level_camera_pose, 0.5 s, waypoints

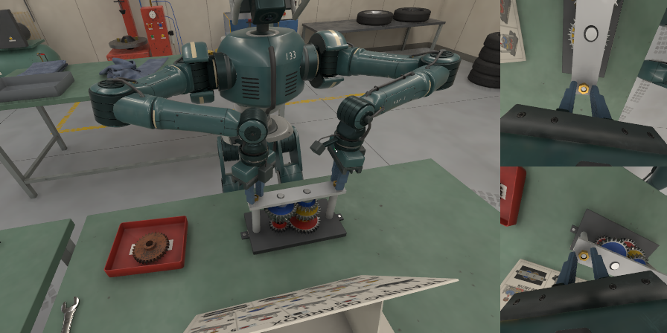R -4 480 479, -1 100 0, 66 0 76, 26. L 223 480 525, -1 100 0, -10 0 99, 26. Base. Camera 1443, -2 62 78, 100 3 0
R499620370499600500566500576026 L556620381499600500490500599026 B500500500

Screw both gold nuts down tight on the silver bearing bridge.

R499620370499600500566500575008 L556620381499600500490500600008
